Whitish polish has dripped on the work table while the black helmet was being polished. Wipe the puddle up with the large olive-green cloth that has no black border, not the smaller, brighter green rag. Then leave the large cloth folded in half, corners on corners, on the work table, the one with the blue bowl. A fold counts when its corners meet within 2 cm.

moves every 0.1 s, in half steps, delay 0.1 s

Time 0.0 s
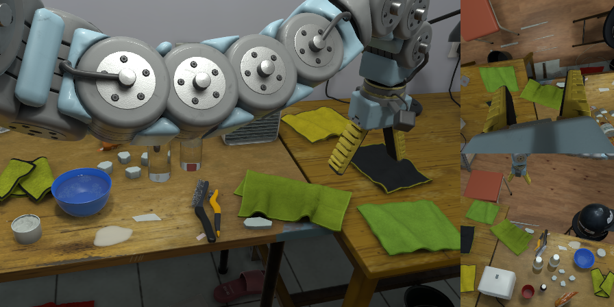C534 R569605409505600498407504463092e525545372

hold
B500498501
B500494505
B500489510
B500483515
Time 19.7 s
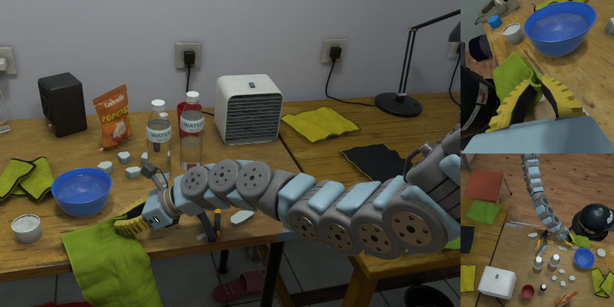C534 R454672434418557507509500600003e550620393

R501500516
hold
R500500502
hold
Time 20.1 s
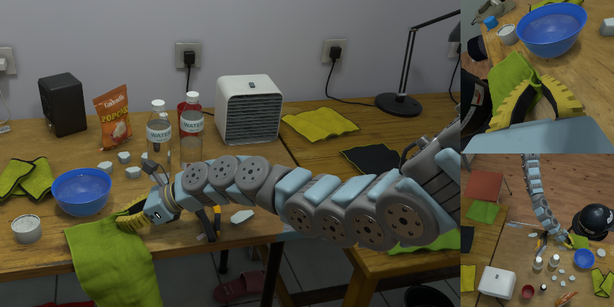C534 R454672437418557507509500600003e548619396

hold
hold
hold
R500506500
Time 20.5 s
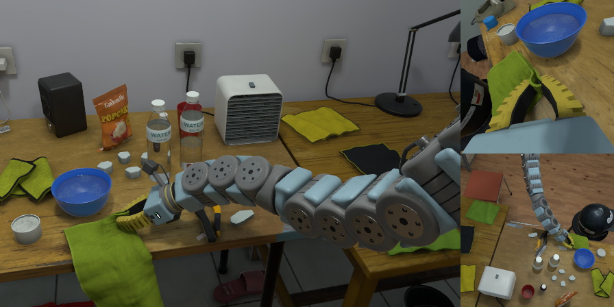C534 R454672437418557507509500600003e548619396

R500510500
R500512500
R502514500
R502516500
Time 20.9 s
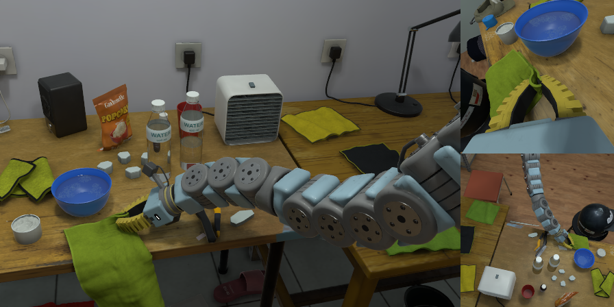C534 R454674437418557507509500600003e548619396

R502500500
hold
hold
hold
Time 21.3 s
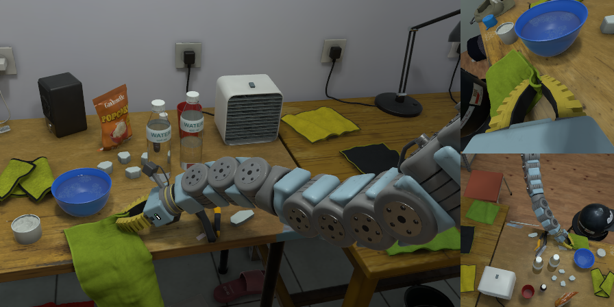C534 R454673437418557507509500600003e548619396

hold
hold
hold
hold
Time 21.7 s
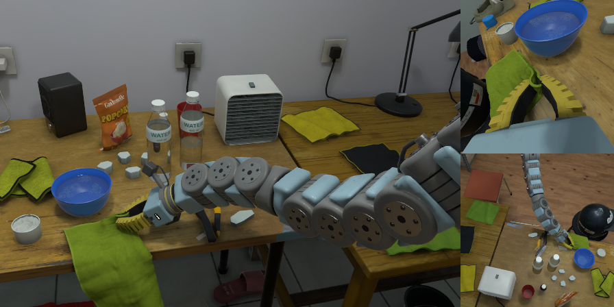C534 R454673437418557507509500600003e548619396

R496502502
R490502505
R480502507
R470502506
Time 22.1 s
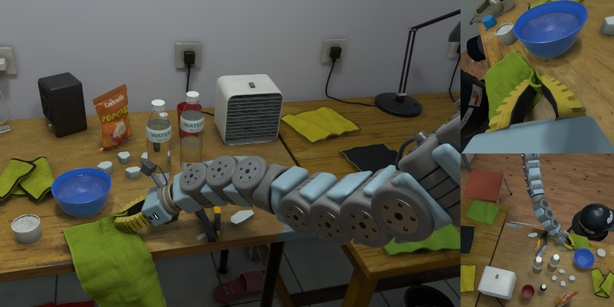C534 R453673438418557507509500600003e547618397

R460500504
R452500498
R453502488
R461500482
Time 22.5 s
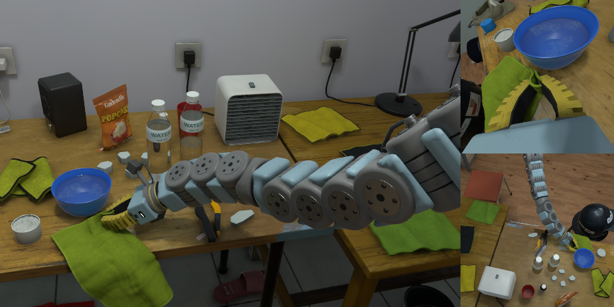C534 R444673438418557507509500600003e539615399

R473502475
R484502471
R505502474
R521502483
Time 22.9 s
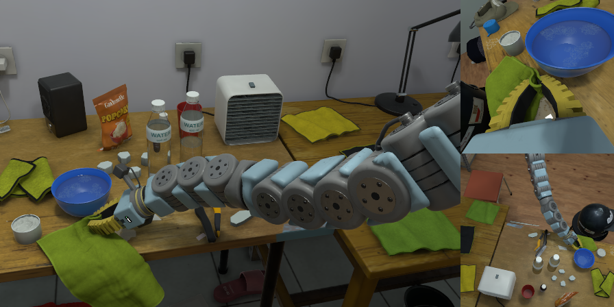C534 R439673433418557507509500600003e534614397

R536502494
R546502504
R551502511
R551502513
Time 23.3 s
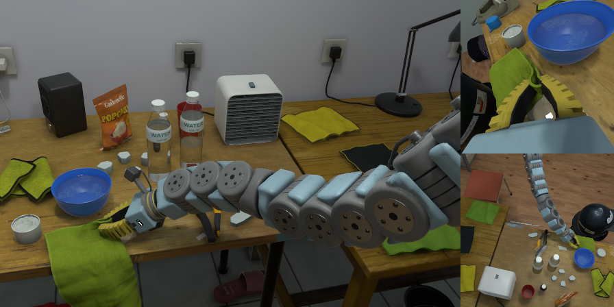C534 R447673432419557507509500600003e541618394

R546502508
R540502498
R530502490
R517502483
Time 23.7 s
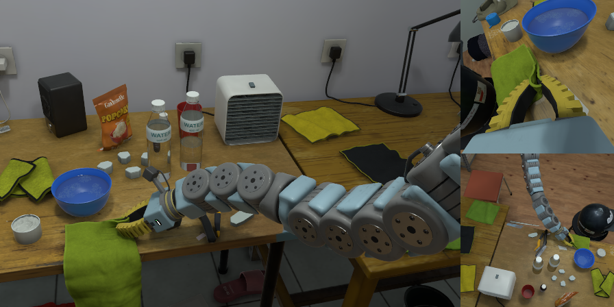C534 R456673433418557508509500600003e550621393

R497502476
R481502473
R465502476
R457502480
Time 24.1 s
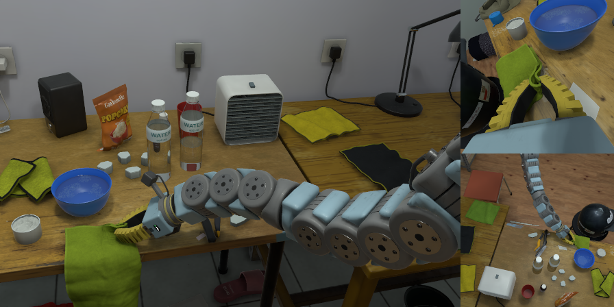C534 R454674428418557508509500600003e551622390

R455500482
R457500482
R465498480
R477494477
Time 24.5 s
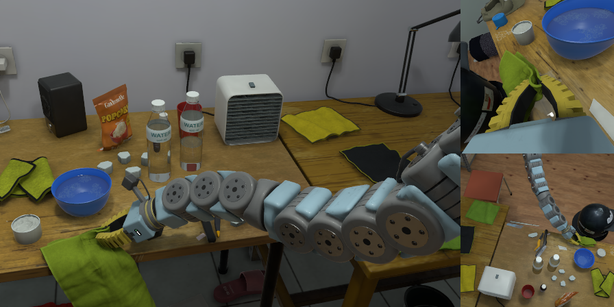C534 R445673424418557507509500600003e543620388

R496486468
R514476465
R530464460
R538450458e559508473
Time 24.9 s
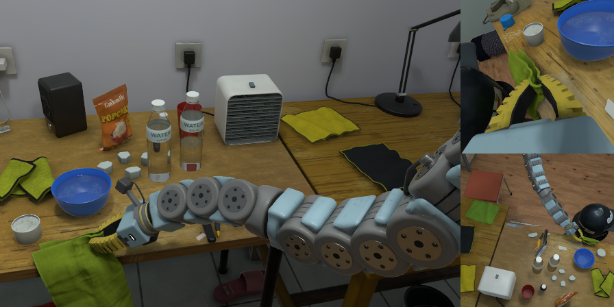C534 R445669417419558507509500600003e544621384

R542438458
R542430462
R539420472
R535414482
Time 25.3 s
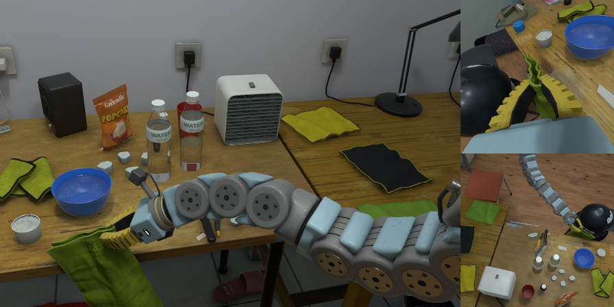C534 R455655408419558508509499600003e557622377

R528404495e520474507
R524400501498496500500e504472508
R522398509e488470501
R521396511
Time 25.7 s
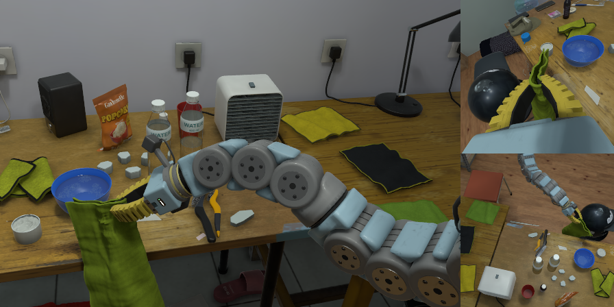C534 R461634407419558507509500600003e561617376

R523394511500496502500
R523398511500496500500
R520408509e483460529
R516422509e487464529
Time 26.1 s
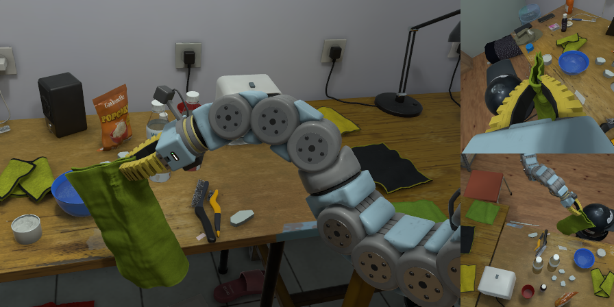C534 R466612409418557506507500600003e558609378

R512446507500496500500
R506466504
R504482502
hold
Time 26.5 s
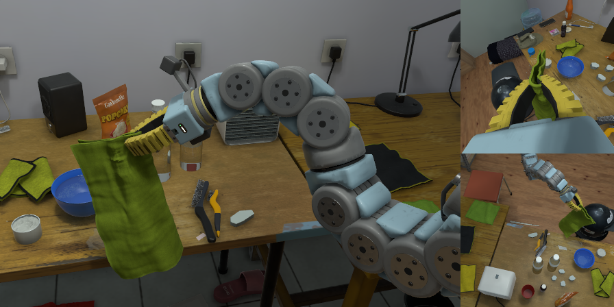C534 R468602410418557505506500600003e556603382

hold
hold
hold
hold
